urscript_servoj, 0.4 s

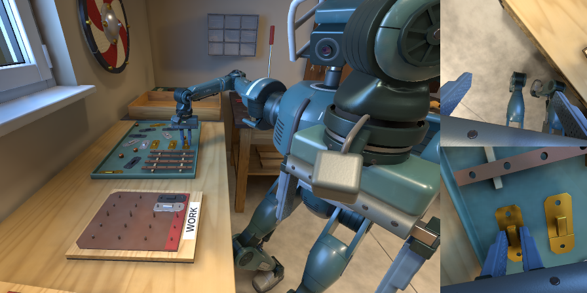R joints 81 117 -86 126 -88 85 -47, 226 -485 23, 0 1 -100, 83 -55 -1, 18. L joints 142 47 -119 99 -55 97 -135, 415 243 250, 0 0 -100, 0 -100 0, 110. Torso joints 244. Base. Camera 613 307 455, -52 -72 -46, -82 58 2
servoj([1.4193, 2.0421, -1.5034, 2.1973, -1.5440, 1.4780, -0.8285]) # right
rq_move(213) # right
servoj([2.4859, 0.8167, -2.0798, 1.7332, -0.9604, 1.6870, -2.3475]) # left
rq_move(0) # left
set_torso([0.244])
set_base([0.000, 0.000, 0.0000])

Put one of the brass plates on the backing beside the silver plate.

servoj([1.4202, 2.0446, -1.5043, 2.1985, -1.5442, 1.4747, -0.8298]) # right
rq_move(255) # right
set_base([0.000, 0.000, -0.0001])
